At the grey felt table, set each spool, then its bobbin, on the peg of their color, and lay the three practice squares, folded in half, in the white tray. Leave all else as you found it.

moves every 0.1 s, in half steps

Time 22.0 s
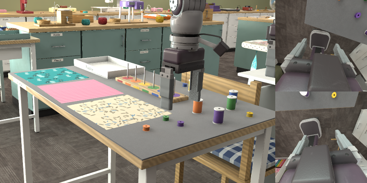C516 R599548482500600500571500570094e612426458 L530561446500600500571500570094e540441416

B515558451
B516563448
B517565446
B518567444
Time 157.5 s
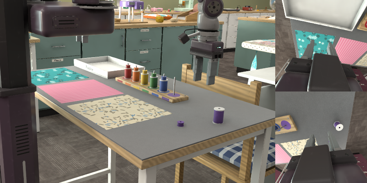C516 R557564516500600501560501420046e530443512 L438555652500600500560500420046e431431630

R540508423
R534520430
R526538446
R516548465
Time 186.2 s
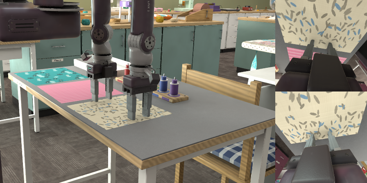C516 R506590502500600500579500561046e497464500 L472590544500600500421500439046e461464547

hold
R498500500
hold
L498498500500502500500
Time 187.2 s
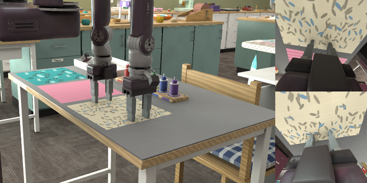C516 R506591502500600500579500561046e497465500 L472592545500600500420500439046e461465547

L498500502
R498500500
hold
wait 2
R498500502500500500490 L498500500500500500490
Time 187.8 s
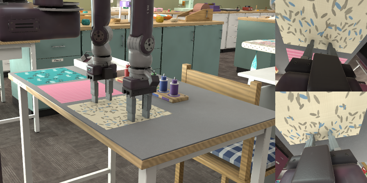C516 R506591502500600500579500561046e497465500 L472592545500600500420500439046e461465547

R498500502500500500490 L498500500500500500490
R498500500500500500490 L498502502500500498490
R498500500500500500490 L498500502500500498490
R498500500500500500490 L498500502500500500490
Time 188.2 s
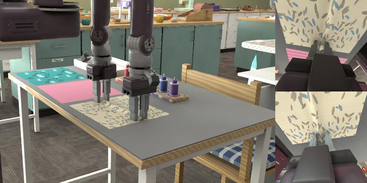C516 R506591502500600500579500561026e497465500 L471592544500600500421500439026e461465547

R498500502500500500490 L500500502500500500490
R498500502500500500490 L500502502500500500490
R498500502498500500492 L498500500500500500492
R498500500498500500493 L498500500500500500492
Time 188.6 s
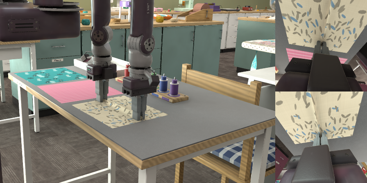C516 R506591503500600500579500561007e496465500 L472592545500600500421500439008e461465547

R498500500500500500500 L498500502500500498495
R498502502500500500495
R498500502500500500500
L498502502500500500500
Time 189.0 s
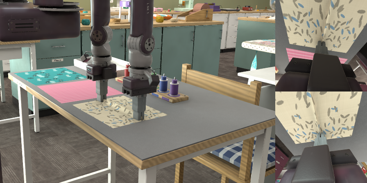C516 R506591503500600500579500561002e496465500 L471592545500600500421500439002e460465547

hold
L498500500
hold
hold
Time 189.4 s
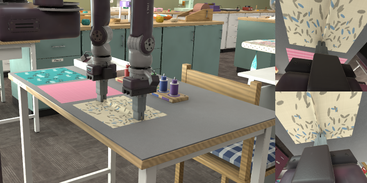C516 R506591503500600500579500561002e496465500 L471592544500600500421500439002e460465547

hold
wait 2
L498502502
hold
hold
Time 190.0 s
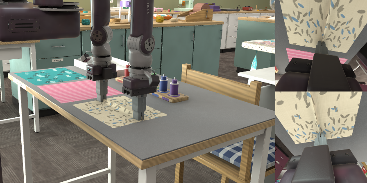C516 R506591503500600500579500561002e496465500 L471592544500600500421500439002e461465547

R498494500 L498494502
R498486500 L498486502
R498472502 L498474500e485478505
R498464502 L498464500
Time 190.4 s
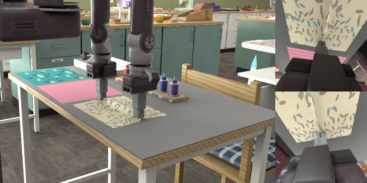C516 R506588503500600500579500561002e496462500 L472589545501600500421500439002e459463548

R498458500 L496456501
R496456499 L498454502
R498456500 L498456500
R498456502 L498456500
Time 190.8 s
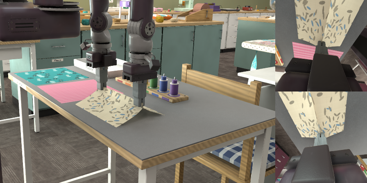C516 R506579502500600500579500561002e496453500 L472580545501600500421501439002e456454548

R498456502 L498456502
R498454502 L498454502
R496456499 L496456501
R496456499 L496456499
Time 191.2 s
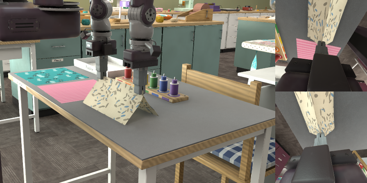C516 R506569503500600500579500561002e496443500 L471570545501600500421501439002e452445549

R498456500 L498454500
R498456502 L498454502
R496458501 L498458502
R498462502 L498462502
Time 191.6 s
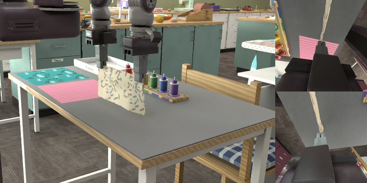C516 R506561503500600500579500561002e496434500 L471562545501600500421501439002e447437550

R498470500 L496470501
R498480500 L498480500
R498490500 L498490500
L498496502
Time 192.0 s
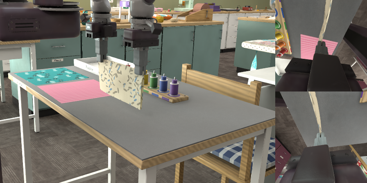C516 R506556503500600500579500561002e496429500 L472556545501600500421500439002e445434551

hold
R498498502
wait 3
R496496501
hold
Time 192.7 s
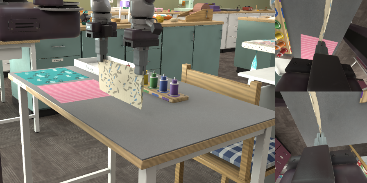C516 R505555503500600500579500561002e496429500 L472556545500600500421500439002e445434551

R498498502
hold
hold
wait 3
B500502500
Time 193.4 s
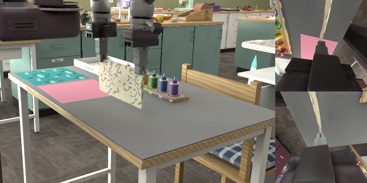C516 R505555503500600500579500561002e496429500 L472556545500600500421500439002e445434551

B500511500
B501526500
B502540500
B503551500
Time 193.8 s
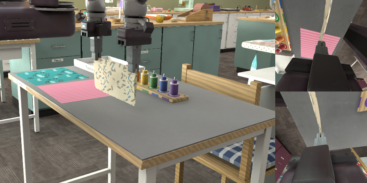C516 R498555513500600500579500561002e490429509 L464556555500600500421500439002e439434559

B503557500
B503559500
B503556500
B502548500
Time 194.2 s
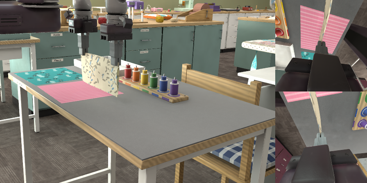C516 R484555534500600500579500561002e477429529 L450556576501600500421500439002e425434579

B501537500
B501523500
hold
hold
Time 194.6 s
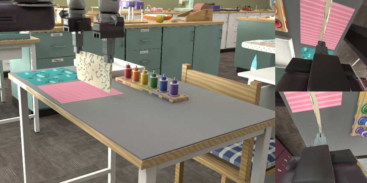C516 R479555541500600499579500561002e471429538 L445556583501600499421500439002e419434588

hold
hold
hold
hold
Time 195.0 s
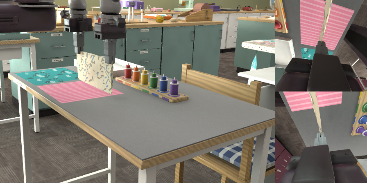C516 R480555540500600500579500561002e471429538 L446556582500600500421500439002e419434588

hold
hold
R493498511 L493498511
R486498526500502500500 L486496526500502500500
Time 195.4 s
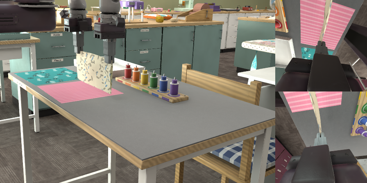C516 R480555541500600500579500561002e470429538 L446556583500600500421500439002e419434589

R476496544 L475494546
R468494559 L468494560
R465494566 L466494568
R462496569 L465494572
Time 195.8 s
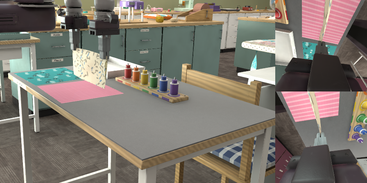C516 R473554554500600499580500560002e465428548 L439555596501600499420500440002e417431596

R462498569 L465494574
R462498569 L463494574
R462498569 L463494574
R462498569 L463494574
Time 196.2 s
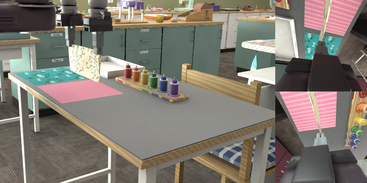C516 R467553568500600499580500560002e459427561 L433554610501600499420500440002e413429607

R462498569502502500500 L463494574
R462498569 L463494574
R460498569 L463494574
R462498569 L463494574
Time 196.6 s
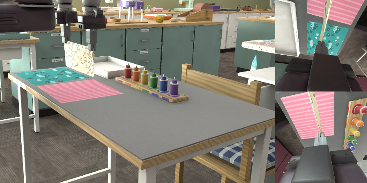C516 R458552585500600500580500559002e451427571 L424553627501600499420500440002e408428619

R463494572 L463494576
R463494572 L464494576504502501500
R467494575 L466494577
R473494576 L471492575
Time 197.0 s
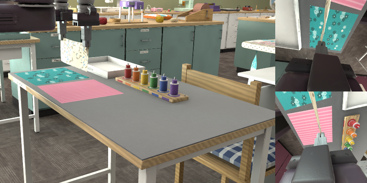C516 R450551601500600500580500559002e443428578 L417552643501600499419500441002e401427629

R481494576 L479492577502500502500
R487494575 L486494581
R499496578 L498494582
R511496578502500498500 L509494580504500499500
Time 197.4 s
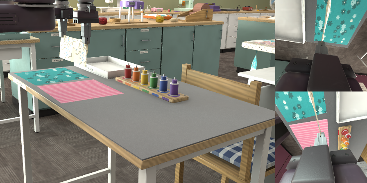C516 R448550618500600500580500560002e440432583 L415551661500600499419500441002e397429638

R522496575505500495500 L522494575507500495500
R534498569506502491500 L533494571508500494500
R545498563506500491500 L543496565508500492500
R552498559508500492500 L550496558508500492500
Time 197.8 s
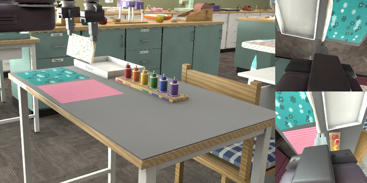C516 R456550634505600503580494559002e441438588 L422551676505600504420506441002e398432644

R560498552508500490500 L558496554508500492500
R565498547507500489500 L560496550506500491500
R568500546506500491500 L563498547507500489500
R568500544508500492500 L566498545508500490500
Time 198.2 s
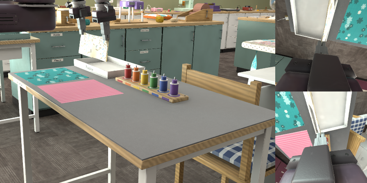C516 R469550645511599508580487559002e446445591 L436551687511599508420514441002e402437648

R570500544508500490500 L566498544508500490500
R570500544507500489500 L566496544508500492500
R568498542507500489500 L566496544506500491500
R568500542508500490500 L566500544507500489500
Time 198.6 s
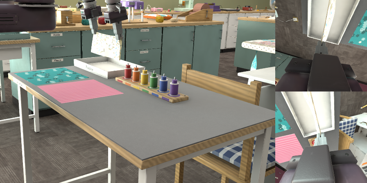C516 R483550655517598512578479558002e451453594 L450551698517598512421521442002e407444651

R568506544508502490500 L564504543508500490500
R567514542507502489500 L562512543508500490500
R560526536506500491500 L555526537506500491500
R549538527506500491500 L544536530506500493500
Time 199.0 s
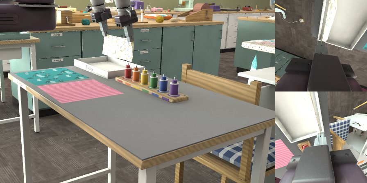C516 R495554665522596516578473557002e456468597 L462555707522596516422528443002e413455655

R533538518506500493500 L531534519506500493500
R521528507 L517526508
R511514498503500497500 L506512501
hold
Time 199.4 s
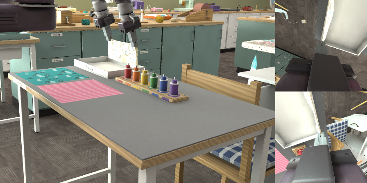C516 R499559667525595518577469556002e457479597 L466560709525595518423530444002e415462657

R499500494
hold
hold
R501498496
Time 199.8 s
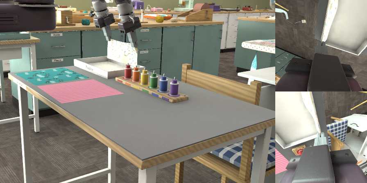C516 R499560667525595518577469556002e457479597 L465560709525595518423531444002e415462657

L499496496
L499496494
hold
hold
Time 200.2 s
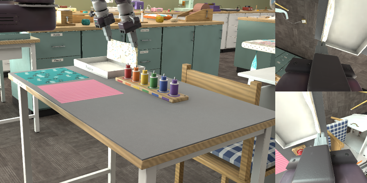C516 R499560667525595518577469556002e457479597 L466560709525595518423531444002e415462656

hold
hold
hold
hold
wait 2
